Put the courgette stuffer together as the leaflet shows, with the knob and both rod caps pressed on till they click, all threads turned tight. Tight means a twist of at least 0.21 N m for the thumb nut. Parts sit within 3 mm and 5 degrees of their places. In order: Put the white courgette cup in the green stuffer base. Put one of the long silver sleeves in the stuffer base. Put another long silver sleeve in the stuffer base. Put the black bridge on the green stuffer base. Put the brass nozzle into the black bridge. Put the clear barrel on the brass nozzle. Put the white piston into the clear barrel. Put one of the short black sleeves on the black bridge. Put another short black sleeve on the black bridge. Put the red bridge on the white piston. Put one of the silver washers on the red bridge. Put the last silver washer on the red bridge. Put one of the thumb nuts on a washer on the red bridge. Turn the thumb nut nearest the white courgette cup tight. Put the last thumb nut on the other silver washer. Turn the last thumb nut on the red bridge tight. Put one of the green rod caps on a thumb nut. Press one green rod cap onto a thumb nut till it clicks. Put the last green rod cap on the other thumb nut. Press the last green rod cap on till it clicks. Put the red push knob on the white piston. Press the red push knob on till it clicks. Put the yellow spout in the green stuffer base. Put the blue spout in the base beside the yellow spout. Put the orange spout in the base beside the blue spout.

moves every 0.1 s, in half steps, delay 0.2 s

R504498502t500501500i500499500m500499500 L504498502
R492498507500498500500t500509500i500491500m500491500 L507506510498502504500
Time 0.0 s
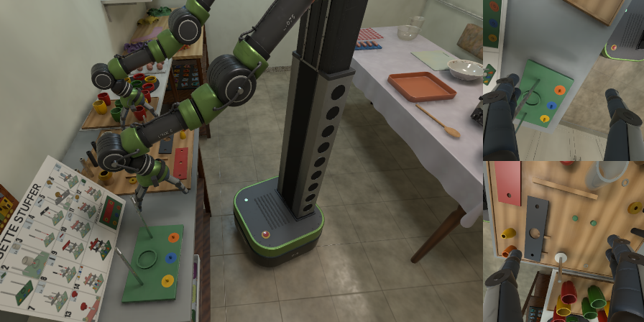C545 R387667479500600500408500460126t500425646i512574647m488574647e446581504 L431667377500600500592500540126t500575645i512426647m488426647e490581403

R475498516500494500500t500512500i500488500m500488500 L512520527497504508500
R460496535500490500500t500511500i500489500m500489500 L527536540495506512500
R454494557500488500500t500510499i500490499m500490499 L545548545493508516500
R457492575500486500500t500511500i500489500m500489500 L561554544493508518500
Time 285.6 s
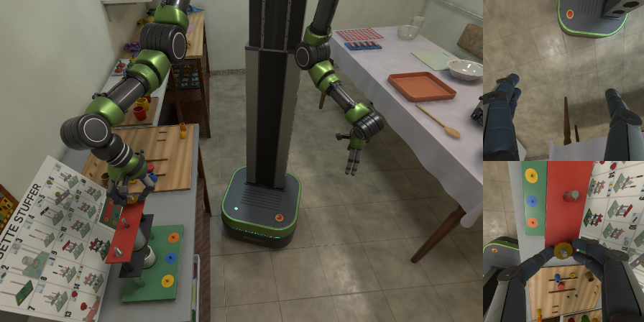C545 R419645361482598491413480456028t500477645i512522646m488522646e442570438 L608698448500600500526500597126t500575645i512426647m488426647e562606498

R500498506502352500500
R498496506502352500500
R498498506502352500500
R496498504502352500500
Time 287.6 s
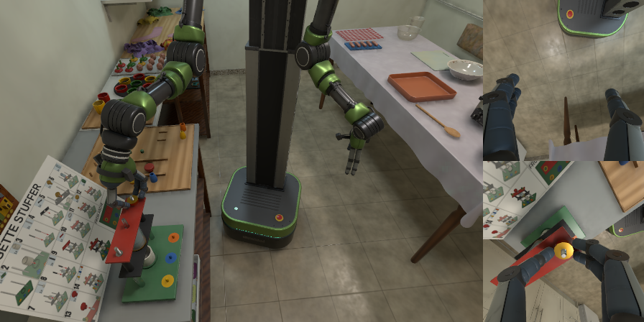C545 R419646361500600500547500588027t500478644i512522646m488522646e452592459 L608697449500600500526500597126t500575645i512426647m488426647e562606498

Rt500501501i500498501m500497500
R500500504t500502501i500497501m500496500
R498504504t500504501i500497501
R498504504500502500500t500499500i500495500m500496500
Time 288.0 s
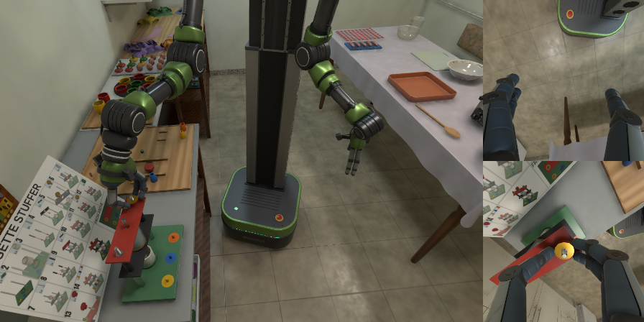C545 R419646360500600500546500589025t500478645i512521646m488521646e452592460 L608698448500600500526500597126t500575645i512426647m488426647e562606498

R500502502500504500500i500495500m500501500
R500500502500506500500t500502499i500499499m500501500
R500500502500516500500t500510497i500495498m500495498
R500500502500550500500t500516495i500491496m500490497
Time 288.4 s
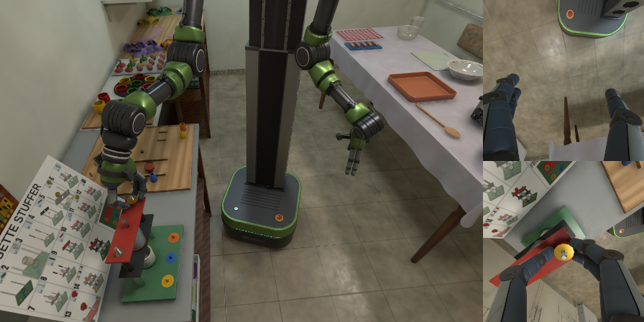C545 R419646361500600500547500588024t500478645i512518647m488520646e451592460 L608698449500600500526500597126t500575645i512426647m488426647e562606498

R500500504500586500500t500510497i500493498m500493498
R500498504500614500500t500510497i500492498m500492498
R502498504500628500500t500512496i500491497m500491497
R502498504500634500500t500514495i500490497m500490497
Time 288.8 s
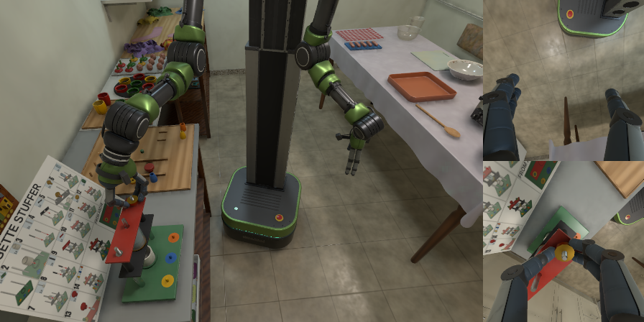C545 R418647361500600500571500570019t500481645i512517646m488518646e452591458 L608698448500600500526500597126t500575645i512426647m488426647e562606498

R502498502500630502500t500516494i500489496m500488496
R502498502500596504500t500518493i500488496m500486496
Rt500518492i500487495m500486495
R500496502500524502500
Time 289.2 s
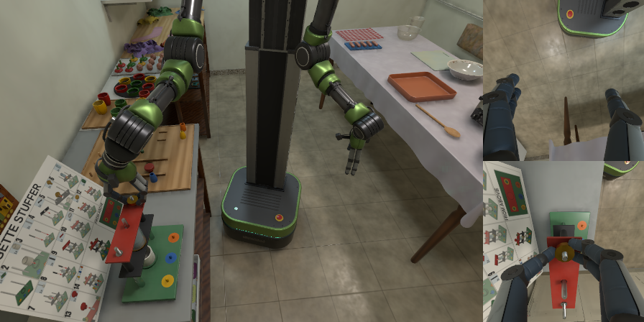C545 R418647361501600500600499507019t500481645i512516646m488518646e453584448 L608698449500600500526500597126t500575645i512426647m488426647e562606498

hold
hold
hold
hold
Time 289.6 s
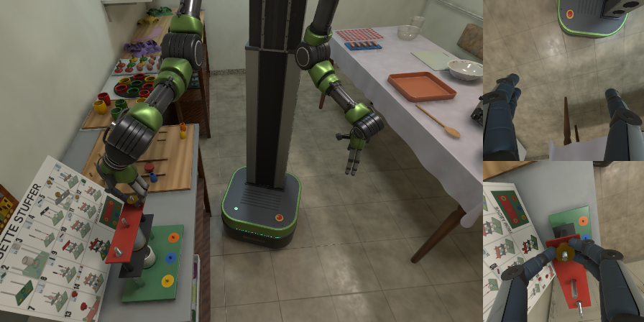C545 R418647361500600500600500491018t500482645i512516646m488518646e453580444 L608698448500600500526500597126t500575645i512426647m488426647e562606498

R502498500500530500500
R502498500500554500500
R502496502500552500500
L500500500
hold
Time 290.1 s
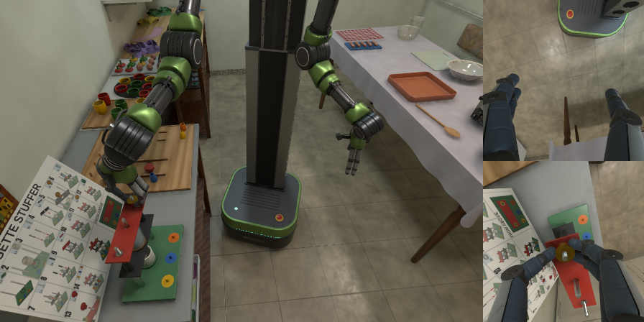C545 R418647361500600500598500479018t500482645i512516646m488518646e453577441 L608697449500600500526500597126t500575645i512426647m488426647e562606498

R500496500500506500500
hold
hold
hold
